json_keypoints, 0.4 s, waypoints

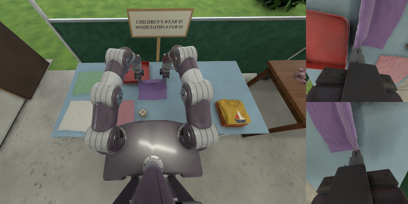R 557 -118 110, 1 0 -100, 100 -1 1, 2. L 555 96 108, 0 0 -100, -100 2 0, 2. Base. Camera 3 -2 848, 42 -1 -91, -3 -100 0
{"right": {"points": [555.6, -118.6, 230.5, 545.7, -118.0, 110.3, 568.0, -118.3, 110.6]}, "left": {"points": [555.4, 95.9, 228.0, 544.3, 95.8, 108.0, 566.5, 95.4, 108.0]}, "base": [0.0, 0.0, 0.000]}

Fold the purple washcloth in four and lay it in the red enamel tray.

{"right": {"points": [521.7, -120.6, 193.5, 512.9, -120.0, 73.4, 532.9, -120.3, 73.6]}, "left": {"points": [526.7, 94.9, 191.7, 516.6, 94.9, 71.7, 536.6, 94.5, 71.7]}, "base": [0.0, 0.2, 0.000]}
